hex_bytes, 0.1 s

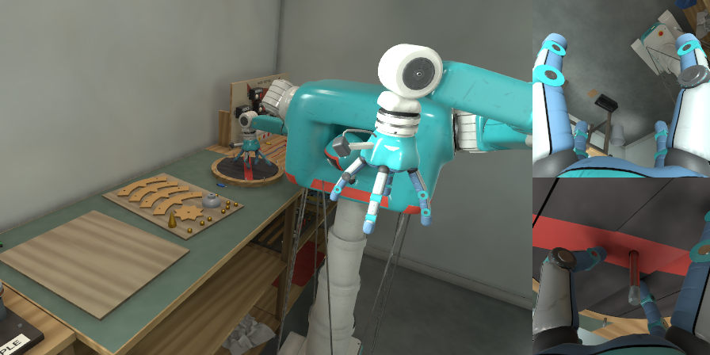R -26 611 1530, 12 99 -5, 49 -2 87, 45, tips 0 -29 123, 96 0 109, 0 30 123, -96 0 109. L 200 261 506, 0 100 0, -89 0 46, 126, tips 0 73 123, 73 0 123, 0 -73 123, -73 0 123. Base. Camera 1504, 3 40 92, 100 -7 0

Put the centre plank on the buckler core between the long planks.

800800800800800800A3A800800800800800800800800800800800800800800800800800800000800800800800800800800800800800800800800800800
